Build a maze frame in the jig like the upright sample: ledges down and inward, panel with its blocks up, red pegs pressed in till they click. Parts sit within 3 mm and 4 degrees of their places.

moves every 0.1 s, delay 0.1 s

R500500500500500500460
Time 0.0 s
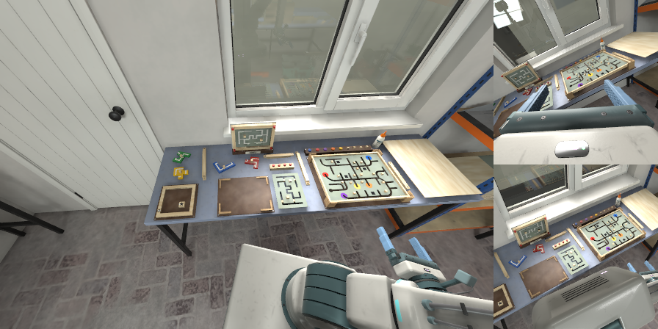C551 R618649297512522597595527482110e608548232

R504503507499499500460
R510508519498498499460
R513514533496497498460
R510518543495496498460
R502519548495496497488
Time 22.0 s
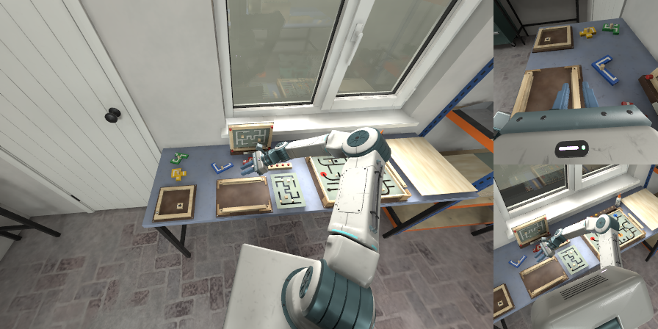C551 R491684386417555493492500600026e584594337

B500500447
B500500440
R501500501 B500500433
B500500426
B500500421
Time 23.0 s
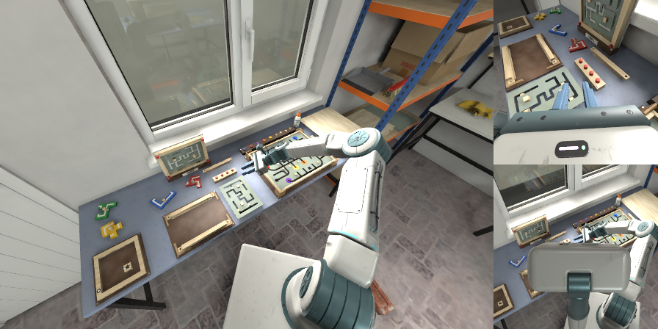C551 R492684386417555493492500600026e586594336

B500500417
B500500421
B500500427
B500500434
B500500442
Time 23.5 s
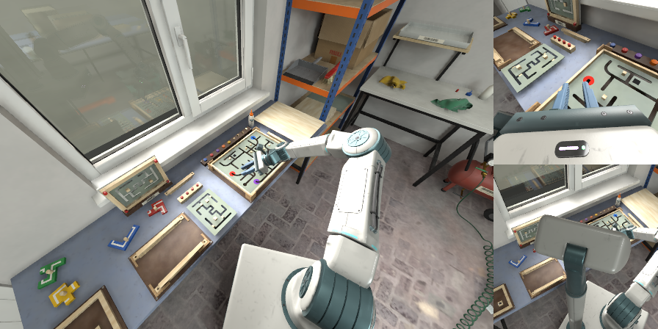C551 R492684386417555493492500600026e583594338

B500500450
B500500459
R499500499 B500500469
B500500479
B500500490
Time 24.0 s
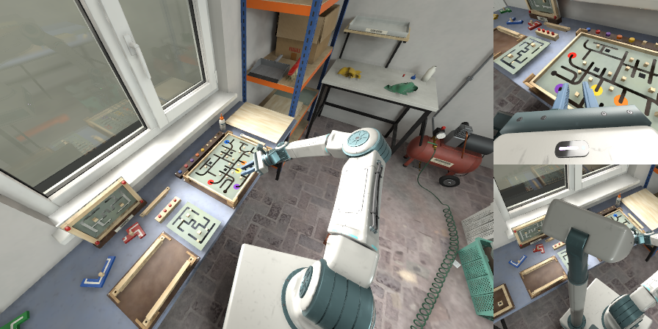C551 R492684386417555493492500600026e583594337

R498499500 B504500497
B514500500
B528500500
B541500499
B551500499
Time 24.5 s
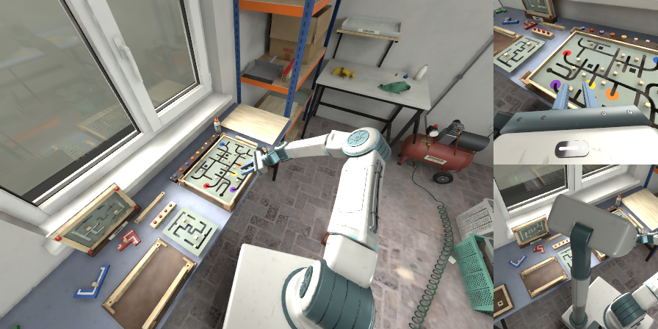C551 R491683387417556494492500600026e583594338

B559500498
B565500498
B568500498
B568500498
B564500497
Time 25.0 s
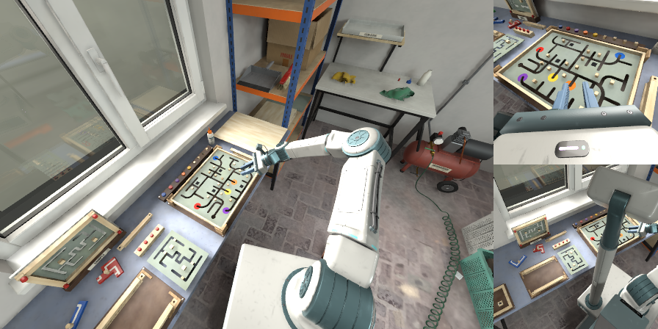C551 R491684386417555493492500600026e582594338

B558500497
B549500498
B538500499
B526500499
B513500500
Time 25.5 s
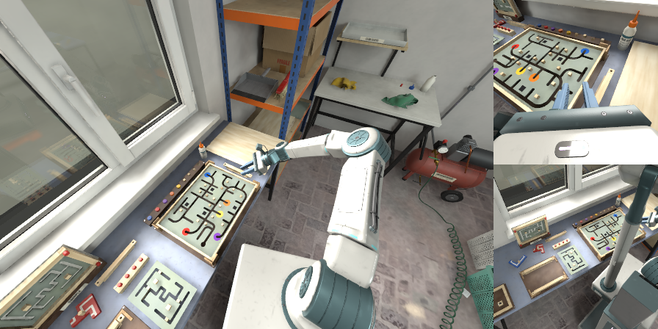C551 R491684386417555493492500600026e582594337

B503500503
B499500508
B499500516
B500500524
B500500531
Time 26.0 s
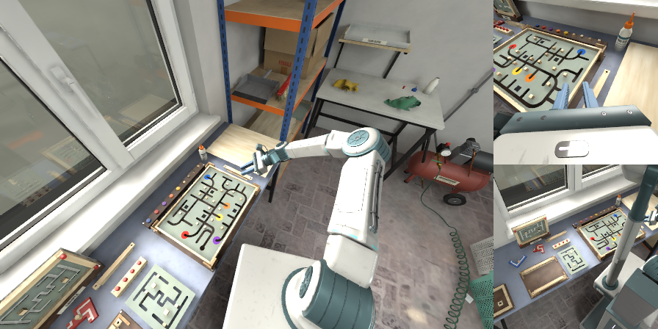C551 R491684386417555493492500600026e581594338

R499500499 B500500537
B500500543
B500500549
B500500555
B500500561
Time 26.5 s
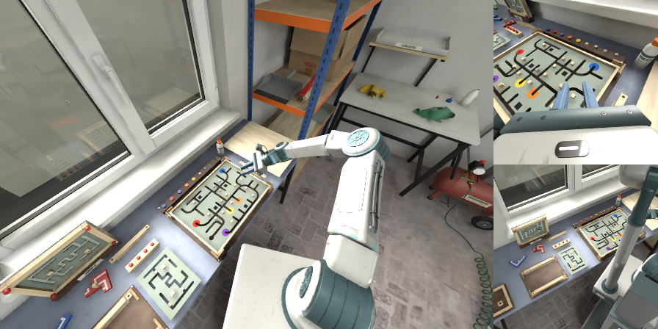C551 R491684386417555493492500600026e580594338

R499500500 B500500566
R499500500500499500500 B500500570
B500500574
B500500579
B500500583
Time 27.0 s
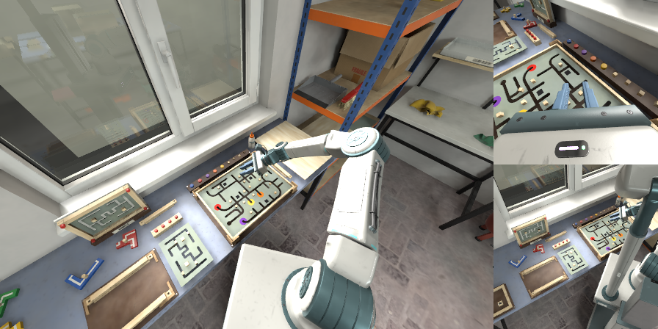C551 R491684386417555493491500600026e579594339

B500500586
B500500588
B500500589
B500500591
R499500499 B500500592
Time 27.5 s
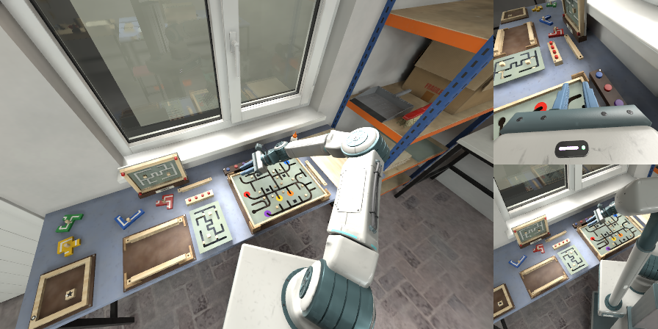C551 R491684386417555493491500600026e579594339

B500500592
B500500591
B500500590
R501499500 B500500589
B500500587
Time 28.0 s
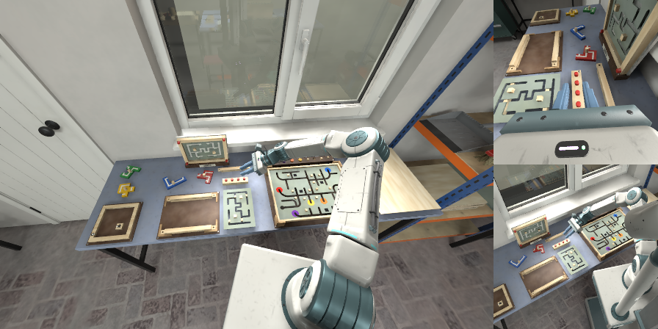C551 R491684386417555493491500600026e582594338

B500500584
R500500500 B500500581
B500500577
B500500572
R501500500 B500500567
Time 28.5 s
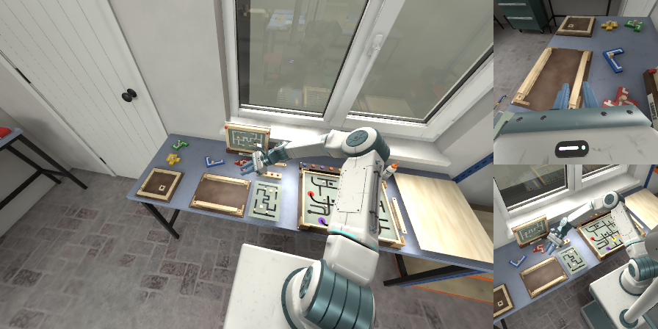C551 R491684386417555493491500600026e579594339

B500500562
B500500557
B500500551
B500500545
R501500500 B500500539
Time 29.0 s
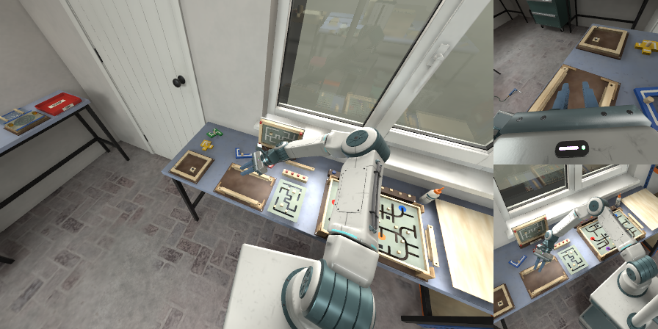C551 R491684386417555493491500600026e580594339

B500500532
B500500525
B500500518
B500500511
R501499501500501500500
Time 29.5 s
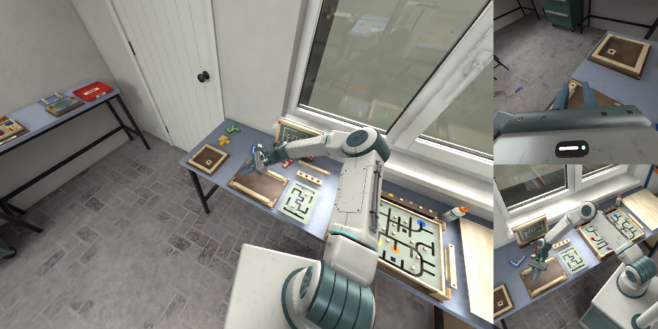C551 R491684386417555493491500600026e582594338

hold
R501500500
hold
hold
hold
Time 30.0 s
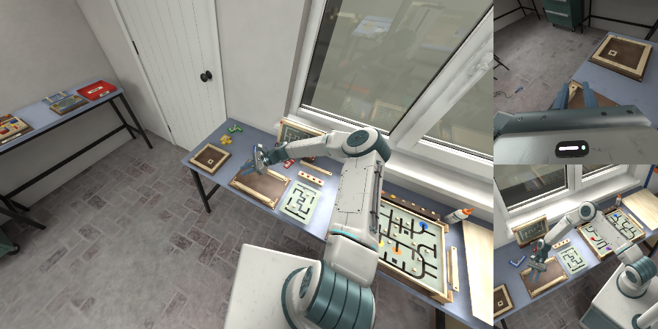C551 R491684386417555493492500600026e582594338

R514501502500502500500
R530503505500505500500
R547504508500508500500
R554505510500509500500
R557505511500510500500
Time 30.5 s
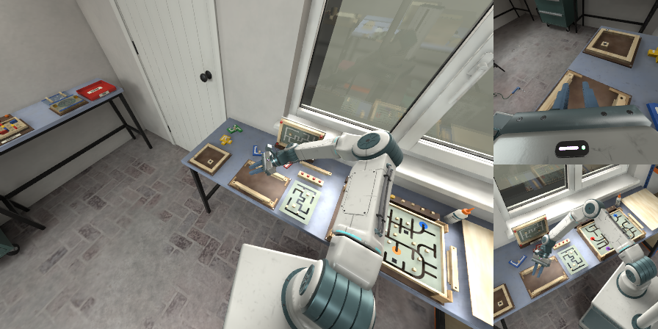C551 R508685389417556501501500600026e592594333

R557505510500510500500
R558505510500510500500
R559506510500509500500e526507481
R558506511500509500500e524509482
R557505511500510500500
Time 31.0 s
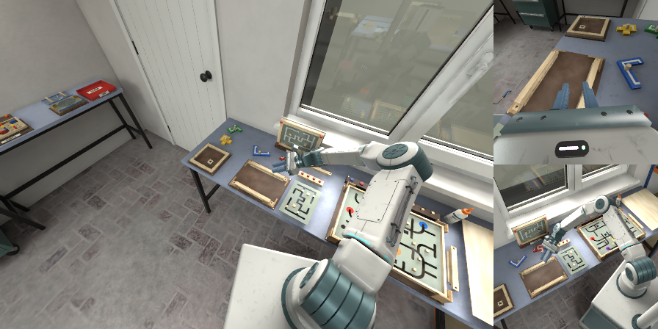C551 R535688394418555514517500599026e603595325

R557505511500510500500
R559505510500510500500
R560505510500510500500
R559504511500510500500
R558504511500510500500
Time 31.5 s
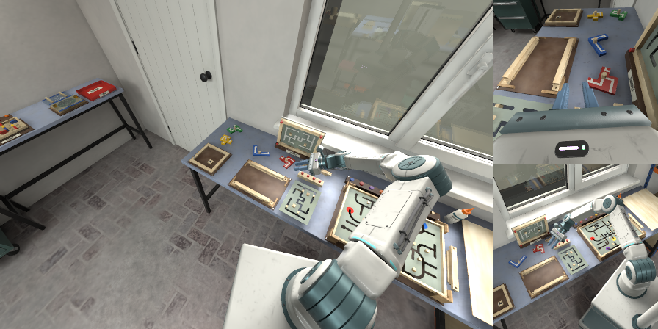C551 R565690400422555528534500594026e612600317

R558504511500510500500
R557505510500509500500
R554508509500509499500e508519493
R542510508501507499500
R529510505501505500500
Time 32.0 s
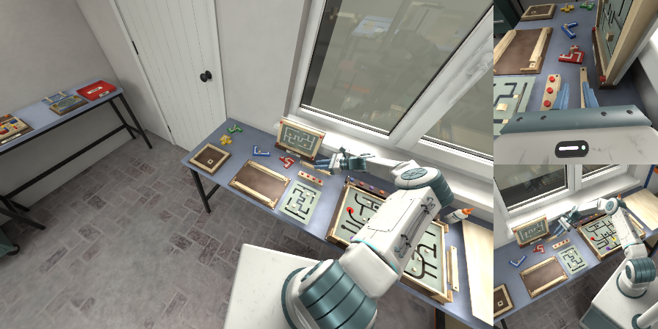C551 R593693405428556541549500587026e617607313

R515506503500503500500
hold
hold
hold
hold
hold
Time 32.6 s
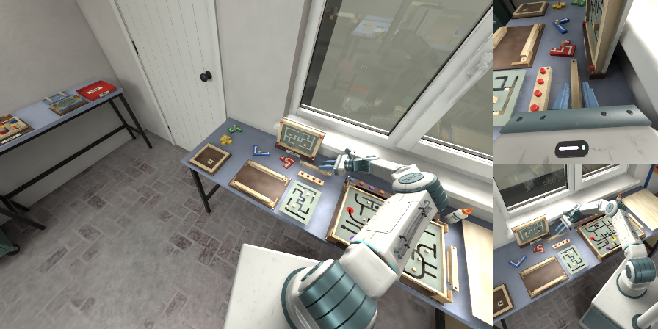C551 R599695406429556543552500586026e618612312

R495506502
R490512504
R487516505
R488514505
R491512504
R494510503
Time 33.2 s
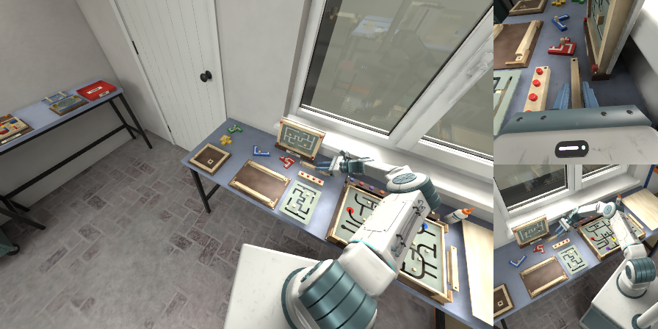C551 R595701408429556543552499586026e616615315

R497506502
hold
hold
hold
R500500500500500500474
hold
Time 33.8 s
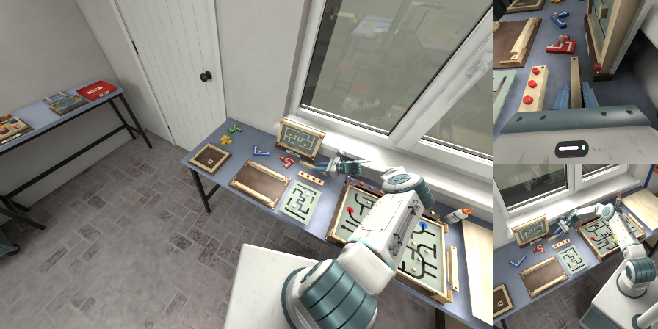C551 R593703408429556543552499586026e615618316

hold
hold
R500495500
R500486500
R497478500500501500500
R492473499499504500500
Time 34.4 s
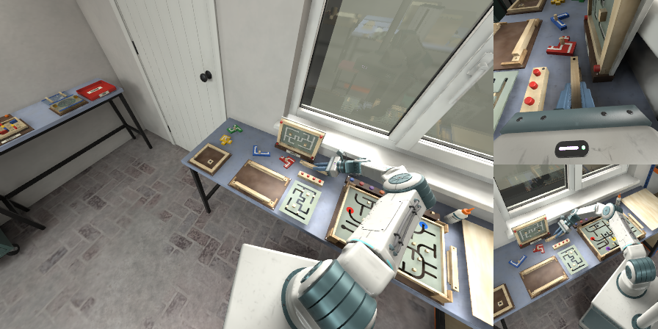C551 R593701408429556543552500586017e615616315

R483475500499508501500
R472480500498513501500
R462489499498517501500
R457493498497519501500
R455496497497520502500
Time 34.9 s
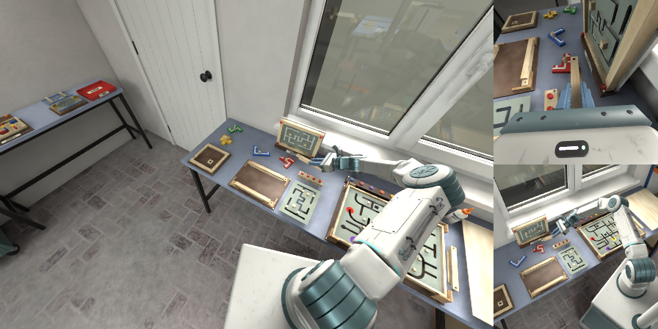C551 R582691409437556554566502575017e618601310

R455498498498520502500
R455500498498520502500
R456500498498520502500
R457499498498520503500e507567488
R458498498498520503500e496567497
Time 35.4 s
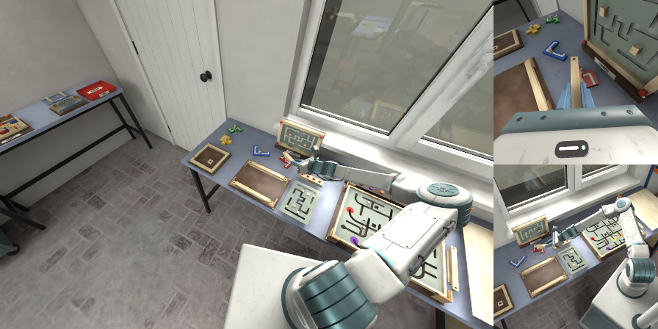C551 R557690407459557571589509545017e626620300

R458498498499521502500e486562507
R457499497499521502500e478550518
R457499497499521503500e472525532
R457500497499521503500e466503544
R457500496499520503500e460496548
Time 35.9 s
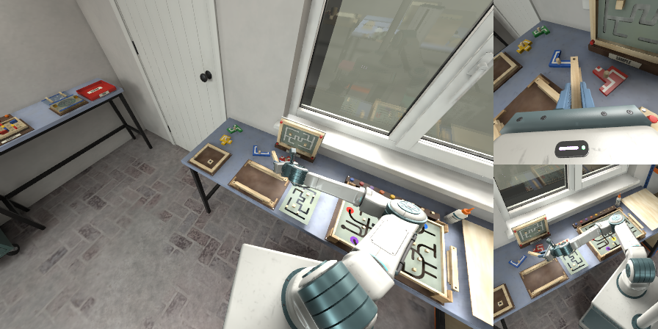C551 R535689406483558580598515510017e614639312

R457500496499520503500e454494549
R458499496499521503500e448500546
R457500496500521503500e443498544
R457501496500520503500e439500539
R457502495500520503500e434495536
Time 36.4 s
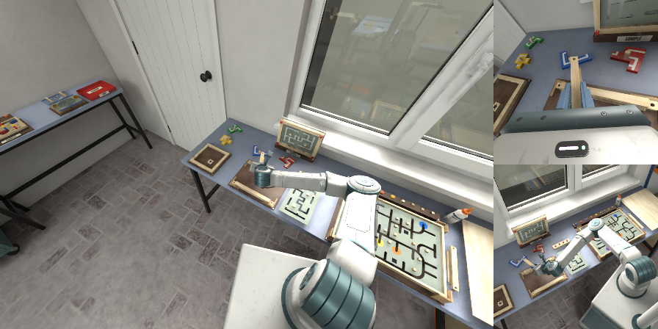C551 R512689403509558581595521475017e587637334

R459505495500519503500e435497529
R463507496501518502500e437492524
R472511496501514502500e448490517
R482512498501508501500e467494509
R492510499500504501500e483501503
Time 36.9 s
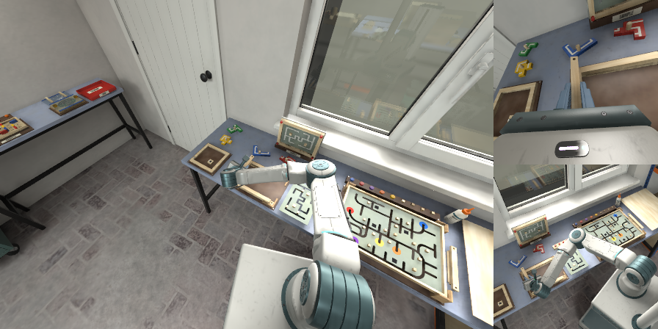C551 R495692401529559576583524450017e563635344

R498506499e494501501
Re499501500
hold
hold
R500504501
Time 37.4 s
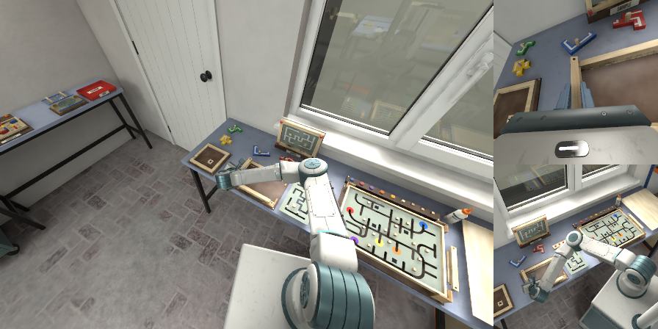C551 R493695401531559575581525447017e558635345

R500509501500499499500
R500511500
R500508500
R500505500
R501503502
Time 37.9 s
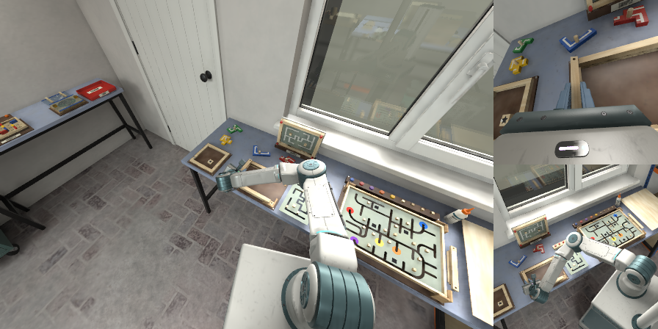C551 R493699401531558575581524447017e558637345

R501502502502500499500
R501502501503500498500
R500502500503500498500
R501501500503500498500
R502501498501500498500
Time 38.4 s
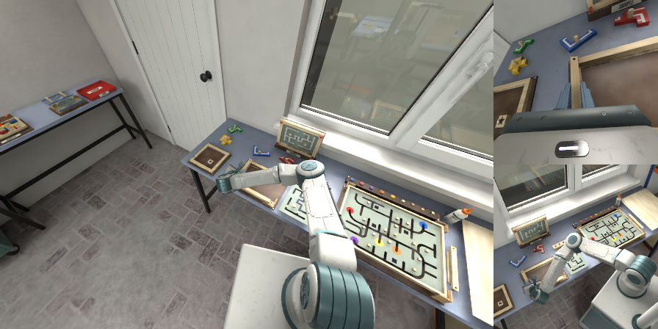C551 R493700402532555577582524448017e556638345

R503501498498500496500
R502501498494501491500
R501501498491500487500
R500502498492500487500
R500503499494500490500e481490504
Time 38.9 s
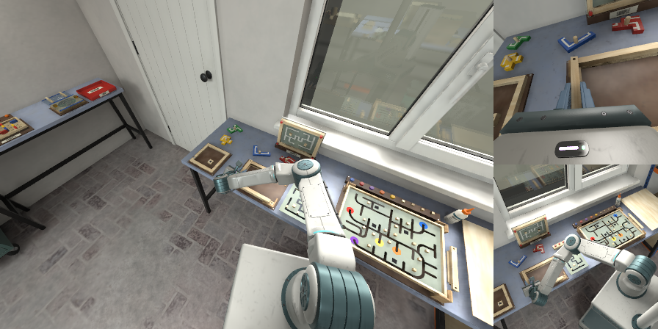C551 R494701401540556573584509447017e551636346

R500505500496500494500
R500505501e491492502
hold
hold
hold
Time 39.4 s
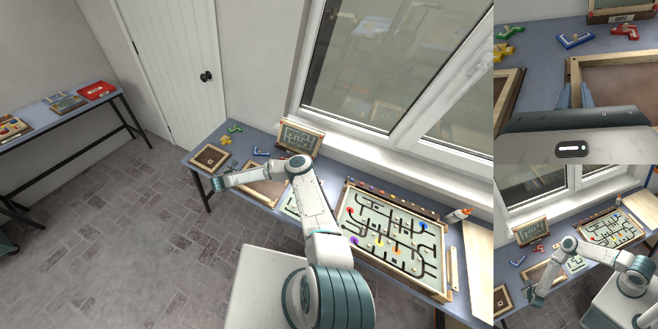C551 R493703401544556570585500447017e547633347

R500501500500500500510
R500501500500500500509
R499498500
R499490500
R500482499
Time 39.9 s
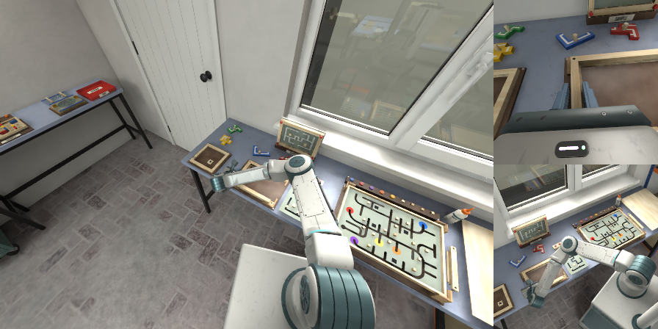C551 R493702401544556570585500447026e547632347

R507476495
R516476491
R529480484
R540486477
R547491473e543480494
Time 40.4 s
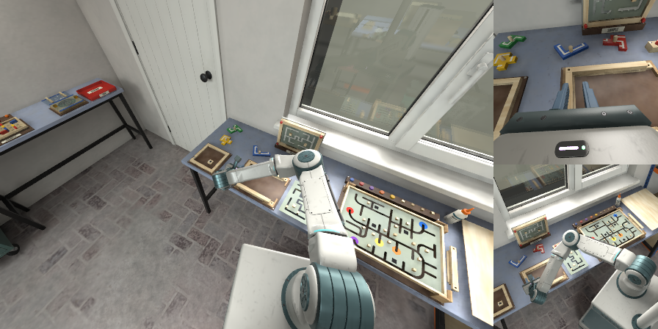C551 R501692396544556570585500447026e559624347

R550493472499501500500e542474492
R551495471e542477489
R551497471e545483486
R552500471e546488482
R551499472499501501500e547490478
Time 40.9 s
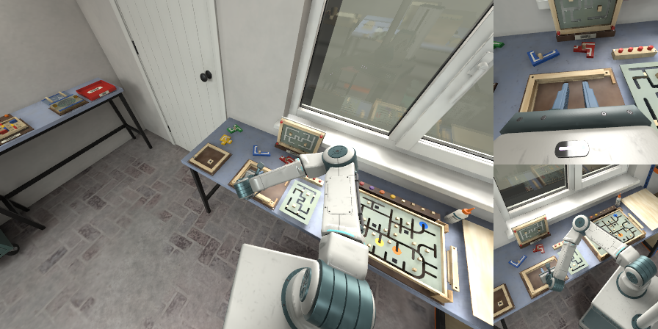C551 R524689383544557570585500447026e577615342

R551500472e544488476
R552500472e543486473
R552500472e542485470
R552499473
R552500476
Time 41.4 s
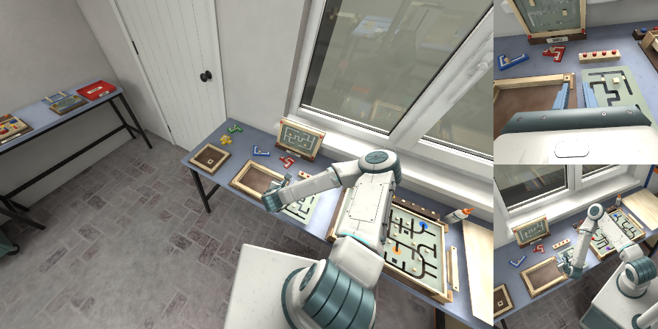C551 R553689368544557569584501446026e604607326

R553500479499501500500e540481458
R554500482e541482452
R556500484e538480448
R556500486499500500500
R555500486
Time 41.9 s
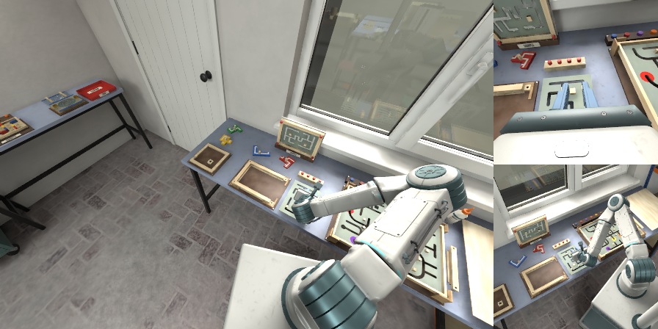C551 R581689358544558568584500446026e623597302

R554499483
R553500479
R548500472
R543500465
R539499460499501501500
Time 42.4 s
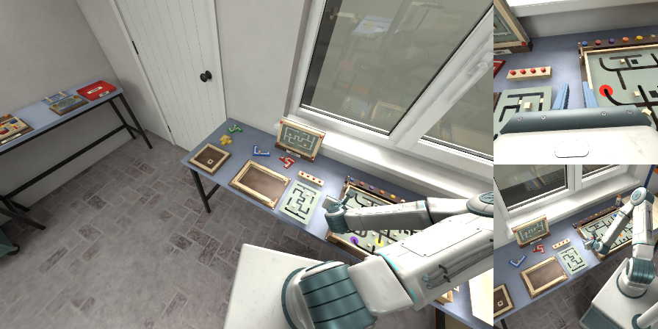C551 R608689347544558568584500446026e631586276

R538499457
R538500457
R539501457
R541500459e493485449
R542500461e491485453
